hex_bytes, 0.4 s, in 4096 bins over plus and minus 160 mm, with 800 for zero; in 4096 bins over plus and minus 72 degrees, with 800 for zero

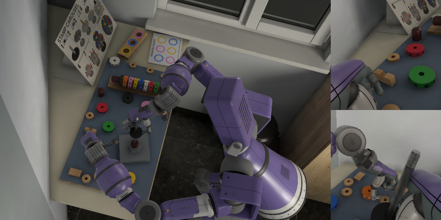R 41 1378 745, -5 94 -34, -99 0 13, 30, tips 16 16 107, 16 78 108, 6 44 68, -10 41 61. L -112 1506 752, 25 94 23, 67 0 -74, 27, tips 16 -18 107, 16 -75 108, 6 -44 74, -10 -40 66. Base. Camera 1539, 10 84 53, 99 -12 0

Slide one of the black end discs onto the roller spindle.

6CE7FEB4A800800800D78800800800800800800800800800800800800800800800800800800B7F800800800800800800800800800800800800800800800
